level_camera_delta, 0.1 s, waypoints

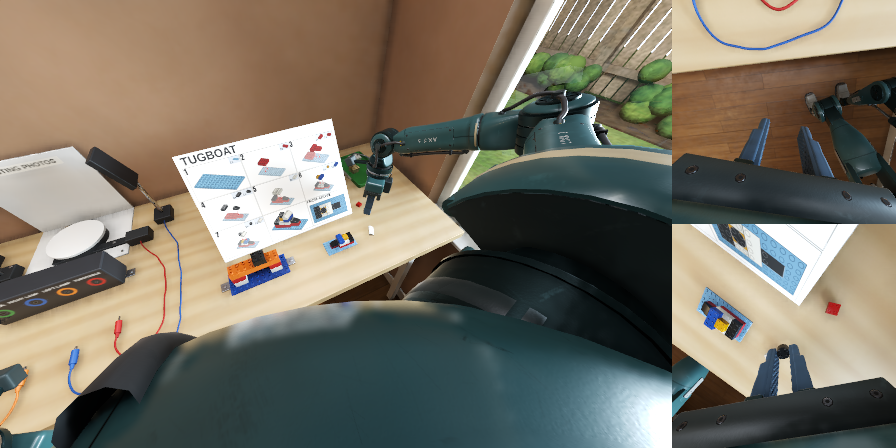R 99 506 479, -12 98 -14, 24 17 95, 15. L -399 484 -49, 1 100 1, 99 -2 11, 38. Base. Head -38 51. Camera 1353, 0 77 64, 100 0 0

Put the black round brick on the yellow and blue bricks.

R462496458493457503485 L501500500499500500501 B500500500 E495499
